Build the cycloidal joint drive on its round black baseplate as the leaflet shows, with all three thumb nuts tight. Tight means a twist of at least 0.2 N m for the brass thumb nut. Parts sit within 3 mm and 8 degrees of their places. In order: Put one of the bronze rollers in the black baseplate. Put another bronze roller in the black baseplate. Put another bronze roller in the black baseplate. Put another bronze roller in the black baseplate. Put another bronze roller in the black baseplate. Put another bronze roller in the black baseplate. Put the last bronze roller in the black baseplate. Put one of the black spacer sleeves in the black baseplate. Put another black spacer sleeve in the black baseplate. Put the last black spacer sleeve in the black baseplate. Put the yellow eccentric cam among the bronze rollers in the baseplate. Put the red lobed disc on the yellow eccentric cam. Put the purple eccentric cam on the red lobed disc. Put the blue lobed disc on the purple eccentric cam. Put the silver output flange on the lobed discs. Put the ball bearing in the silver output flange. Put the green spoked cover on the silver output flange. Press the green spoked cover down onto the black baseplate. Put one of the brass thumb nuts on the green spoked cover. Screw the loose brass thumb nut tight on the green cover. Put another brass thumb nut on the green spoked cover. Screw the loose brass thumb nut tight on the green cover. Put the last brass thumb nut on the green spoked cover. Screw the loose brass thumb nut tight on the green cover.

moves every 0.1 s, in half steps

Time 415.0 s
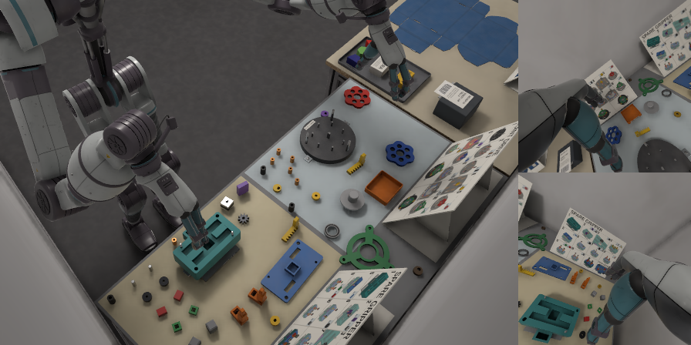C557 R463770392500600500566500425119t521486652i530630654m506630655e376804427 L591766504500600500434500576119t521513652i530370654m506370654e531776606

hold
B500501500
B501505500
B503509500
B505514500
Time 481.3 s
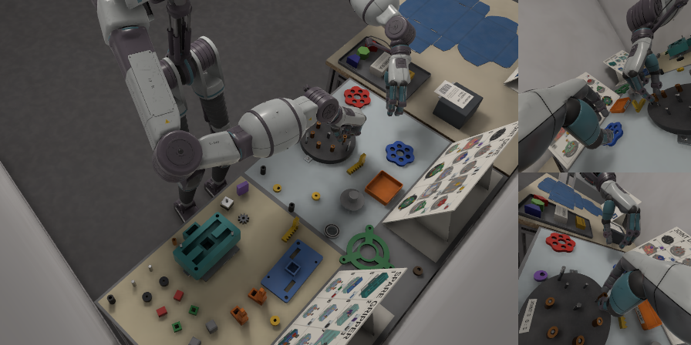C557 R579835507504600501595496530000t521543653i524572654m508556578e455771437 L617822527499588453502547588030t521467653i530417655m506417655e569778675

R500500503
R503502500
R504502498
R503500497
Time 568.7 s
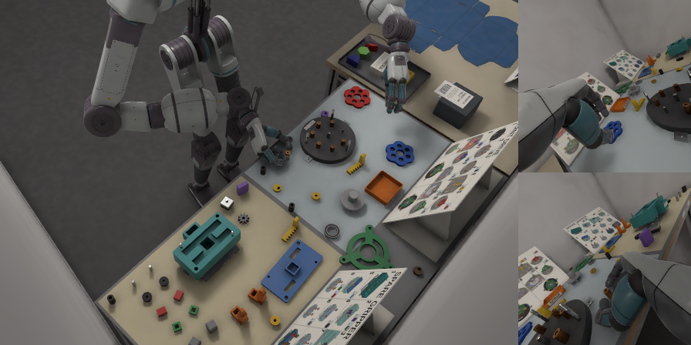C557 R535849497589539475474498403015t524533633i526583635m508554596e384824515 L617822529500588453501547588030t521467653i530417655m506417655e592788687

R498482499
R500460497
R500440497502498501500m500500499e498488477
R500434494503486513500m500499497e494470448
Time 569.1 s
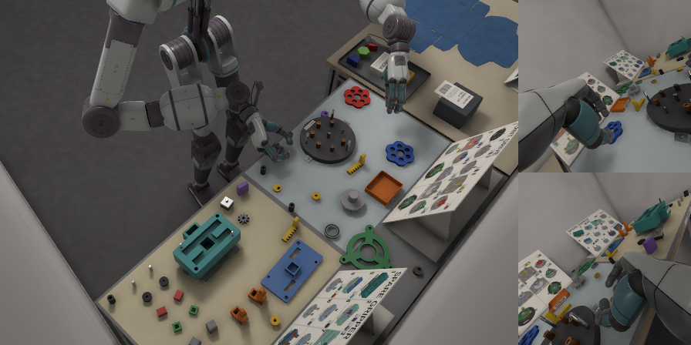C557 R535840497589540477476498403016t524533633i526583635m508556598e383823513 L617821529500588453501547588030t521467653i530417655m506417655e592788687

R500440487504470529500e488444412
R501452483505460541500m500499497e489424386
R501464483504454545500m500499497e497412380
R500478484500454547500e506410387
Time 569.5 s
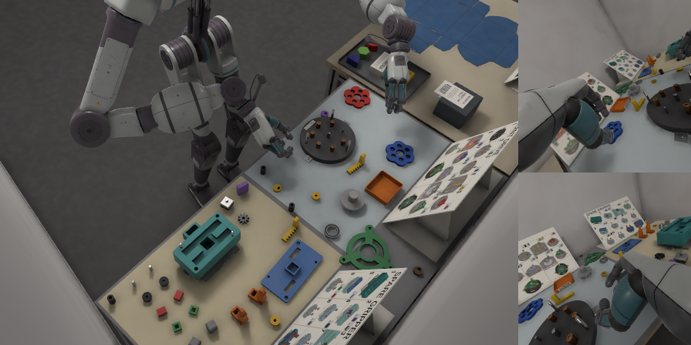C557 R535832495577564502504498400015t524533633i526583635m508554594e382810493 L617822529500588453501547588030t521467653i530417655m506417655e592788687

R502482486497452547500e516412396
R503484487491452548500e526418407
R502488488490454546500e535426417
R503490487486454545500
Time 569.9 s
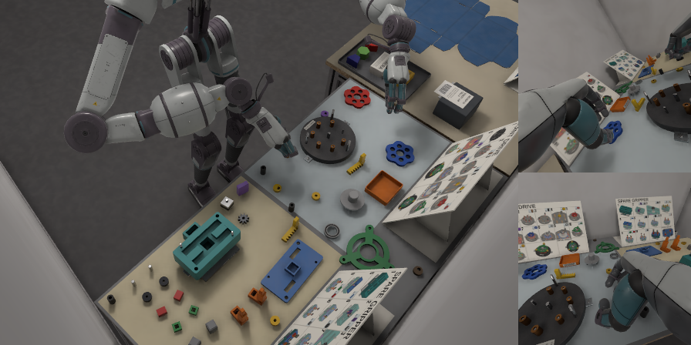C557 R534831493549586517536498407015t524533633i526583635m508554593e387794474 L617822529500588453501547588030t521467653i530417655m506417655e592788687

R505492488483454546500
R505492491480454543500
R505492494477454540500
R505494494472454537500
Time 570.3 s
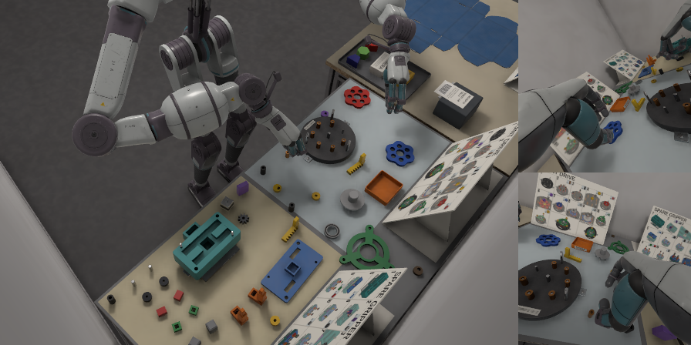C557 R533830491516598512565499424015t524533633i526583635m508554593e397785463 L617822529500588453501547588030t521467653i530417655m506417655e592788687

R504494495470454535500e556466464
R501496496475464526500
R501496498488482514500
R500500500
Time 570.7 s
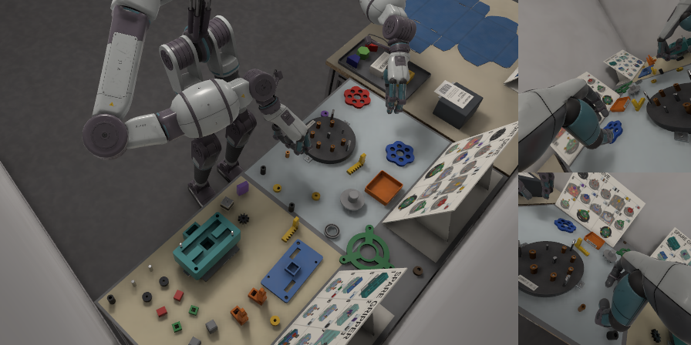C557 R533829490500600500580500439015t524533633i526583635m508554593e405780458 L617822529500588453501547588030t521467653i530417655m506417655e592788687

R498500499500500500500
hold
hold
Rt500499501i499502503
